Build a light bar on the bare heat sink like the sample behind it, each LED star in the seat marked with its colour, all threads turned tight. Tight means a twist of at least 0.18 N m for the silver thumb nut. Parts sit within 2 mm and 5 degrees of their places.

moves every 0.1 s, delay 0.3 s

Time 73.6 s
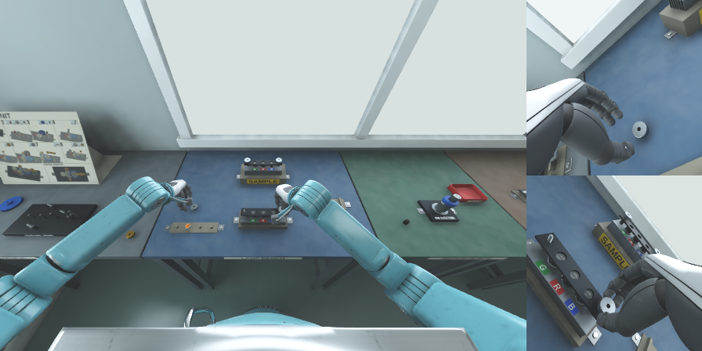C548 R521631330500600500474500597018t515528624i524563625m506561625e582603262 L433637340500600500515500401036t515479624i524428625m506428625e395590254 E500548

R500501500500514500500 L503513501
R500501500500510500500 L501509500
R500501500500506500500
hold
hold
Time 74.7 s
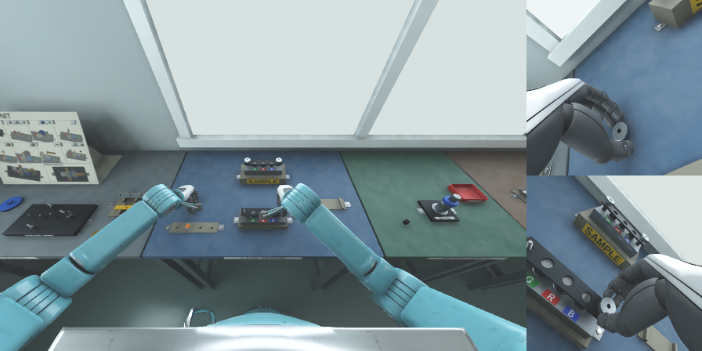C548 R521631330500600500498500600020t514527625i524563625m506561625e575606261 L436646342500600500515500401030t515476624i524431625m506431625e400594255 E500548

Rt500496500i500504500m500504500 Lt500496500i500505500m500505500
Rt500497500m500506500 Lt500501500i500505500m500500499
Rt501499500i500503500 Lt500496499i499501499m500501499
Lt500491498i499502499m500503499
Rt501501500 Lt501489497i499502499m500504499
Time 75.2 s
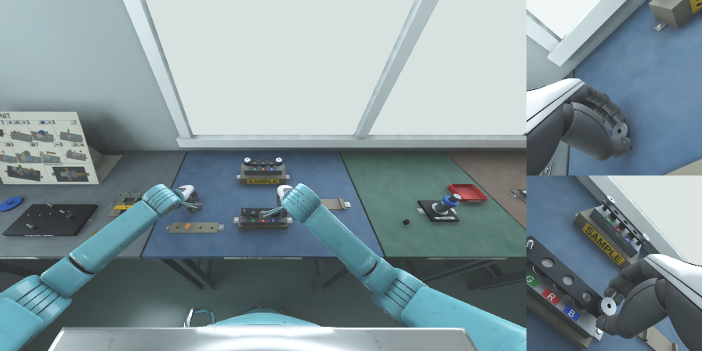C548 R521631330500600500498500600027t514524625i524567625m506565625e575606261 L436645342500600500515500401021t515473625i524437626m506437626e400594255 E500548

R500500500500498500500 L500495500t501492498
R500500500500496500500 L502490499i499504499m500505498e496495503
R500498500500490500500 L508485498500499500500
R500497499500481500500 L517484497
R501499499500466500500 L526485495500498500500
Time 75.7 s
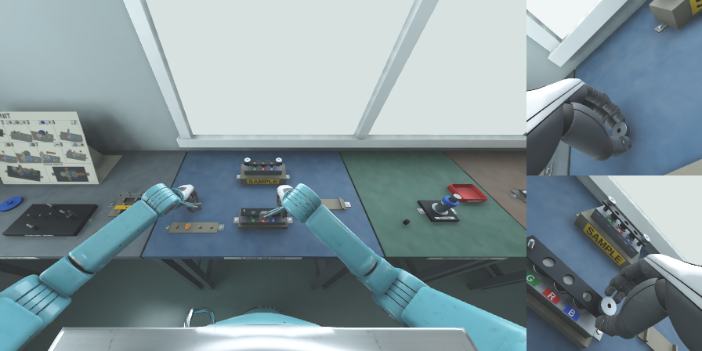C548 R521631330500600500495500600030t515524625i524569625m506569625e576605261 L436644341500600500515500401019t515471624i524437626m507436625e399593256 E500548

R501500500500453500500 L532488493500498500500t501492499
R501500500500447500500 L535489492500498500500t501492498
R500500500499445501500 L536489492500498500500
R500500501499445501500 L535489492500497500500t501491498i500505499
R501499501499445501500 L535489492
